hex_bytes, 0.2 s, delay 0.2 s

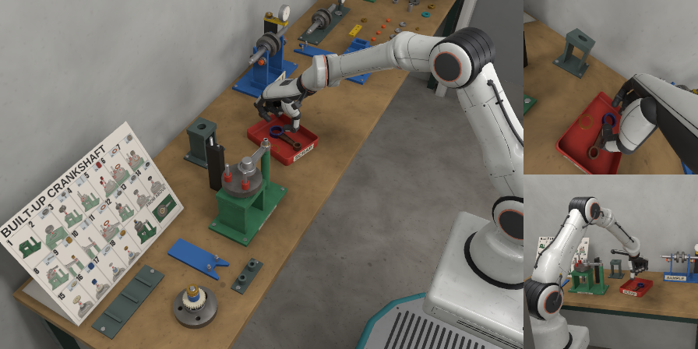R 50 1040 1199, -2 100 2, -80 -3 60, 29, tips 22 31 158, 23 101 158, 9 62 106, -14 57 94, -30 55 85. Base. Camera 1111, 0 73 69, 100 0 0

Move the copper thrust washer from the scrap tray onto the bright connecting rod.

8487E381B80680284ED5080E8037C68028097F580080080A8017EE7FC7F880080A800800800
